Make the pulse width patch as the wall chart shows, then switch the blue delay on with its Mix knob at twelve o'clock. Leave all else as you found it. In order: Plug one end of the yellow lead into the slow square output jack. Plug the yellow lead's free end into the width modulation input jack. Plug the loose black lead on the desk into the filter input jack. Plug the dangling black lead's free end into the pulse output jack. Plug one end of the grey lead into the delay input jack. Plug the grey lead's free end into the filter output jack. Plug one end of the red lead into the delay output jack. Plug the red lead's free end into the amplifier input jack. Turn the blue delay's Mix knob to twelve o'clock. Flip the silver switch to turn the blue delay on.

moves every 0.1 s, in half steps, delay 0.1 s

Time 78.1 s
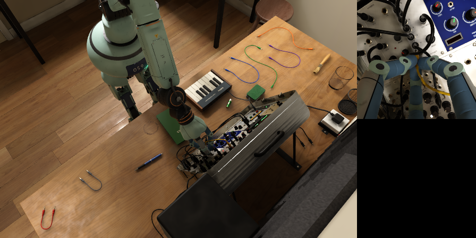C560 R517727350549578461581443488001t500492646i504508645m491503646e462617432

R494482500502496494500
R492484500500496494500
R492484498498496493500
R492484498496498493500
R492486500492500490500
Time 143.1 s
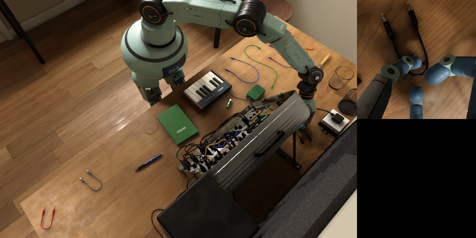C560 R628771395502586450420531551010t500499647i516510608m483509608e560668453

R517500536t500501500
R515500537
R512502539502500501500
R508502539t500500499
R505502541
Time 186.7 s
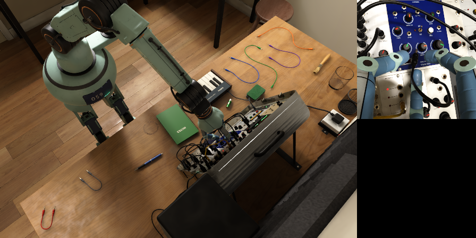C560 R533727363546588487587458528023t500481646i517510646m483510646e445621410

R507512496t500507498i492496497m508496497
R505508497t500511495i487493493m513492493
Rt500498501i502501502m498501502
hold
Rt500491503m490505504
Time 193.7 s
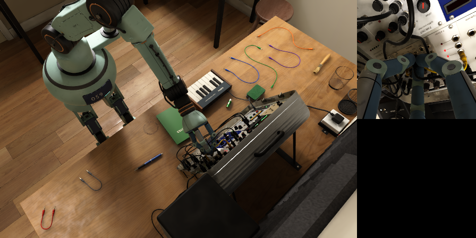C560 R520722346546542422565424497003t500489646i507503646m492507646e449622415

Rt500517490i480489485m521485485
hold
hold
R506504493
R508506492
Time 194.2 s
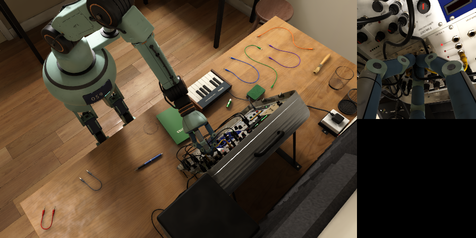C560 R520722346546542422565424497003t500490646i506503646m492508646e449622415

R509508490
R509508490
R509508490
R510508488
R512508487
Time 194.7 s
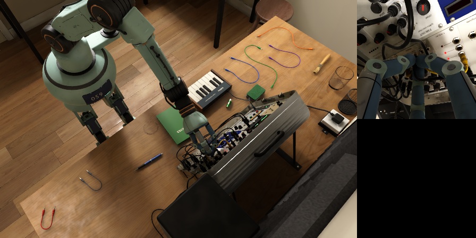C560 R520722345546542422565424497002t500490646i506503645m492508646e450623414

R512510487
hold
R512510487
R512510487
R512510487
R513510485
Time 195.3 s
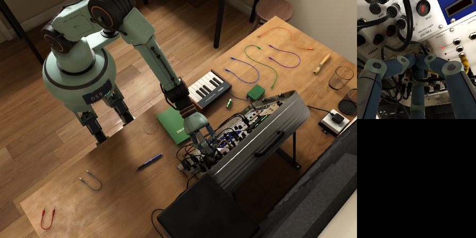C560 R521723345546542422564424497002t500490646i505503645m492508646e450623414

hold
hold
hold
R513512485
R515514483
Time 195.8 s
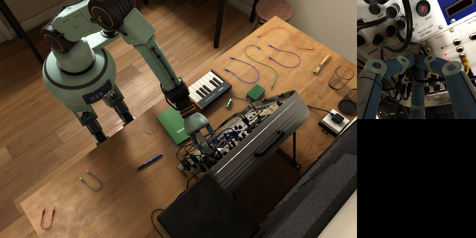C560 R521723344546542422564424497001t500490646i504503644m492508646e450624414

R515516483
R514516485
R517516484
R517518484
R517518482
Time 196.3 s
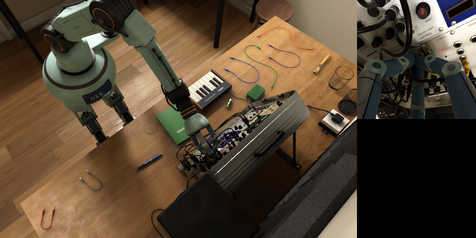C560 R521723344546541421564423497001t500490646i504503644m493507646e451625414

hold
R518518480
hold
R518520480
R519520478
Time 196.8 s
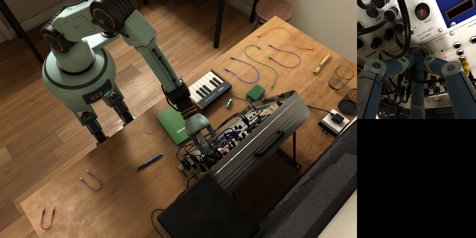C560 R522724344546541421564423497001t500490646i503503643m492507645e451625414

hold
hold
R513516485t500515492i487491491m518487488
R508510494t500506496i497497497m508493494
R502506501t500496500i508504502m497499500
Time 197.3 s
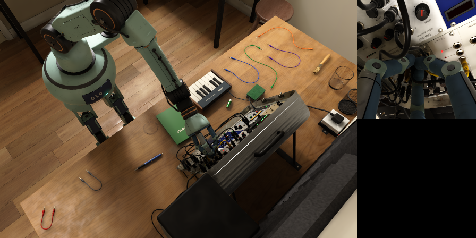C560 R522724344546541421564423497001t500490646i503503643m492507645e451625414

R498504506t500493501i512506503m493502501
R498502506t500493501i514506504m492502502
Ri514505504m493501501
Rt500498500i513503503m494500501
Ri513502503m494500501
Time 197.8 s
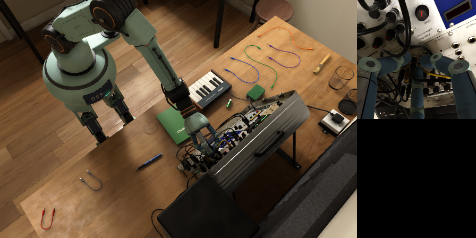C560 R521723345546542422564424497017t500482647i511510645m486509646e450624414

R499502502i512501503
Ri512500503
R499502504i511499503
R499500504i511498503
hold
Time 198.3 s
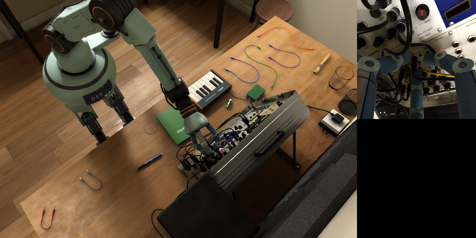C560 R521723345546542422564423497021t500482646i515511646m484510646e450623415

R499504502t500501500i510498503m497499501
Ri510497503
Rm498499501
Rt500497500i512498502m495501501
R499506504499502502500
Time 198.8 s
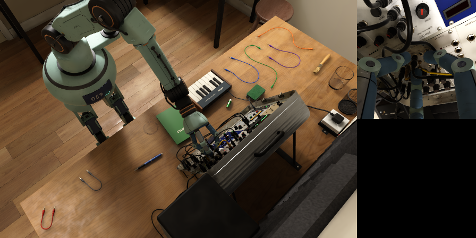C560 R521723346546542422564423497022t500482646i517510647m483510647e450623415

R498506508i512499501
R497504510
R495502511498500501500
R493502510m497499500
R495500509
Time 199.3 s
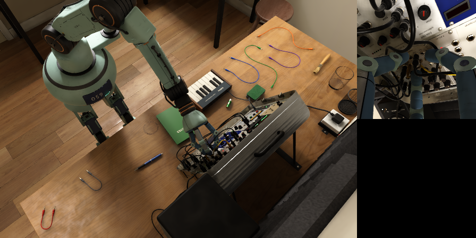C560 R519723347545541421564424497029t500479646i521511647m480511647e450623416

R495498509i507498501
R495496509m502500499
R495496509i504499500m503500499
R495496509i502500500
R496496507i501501500m502500500
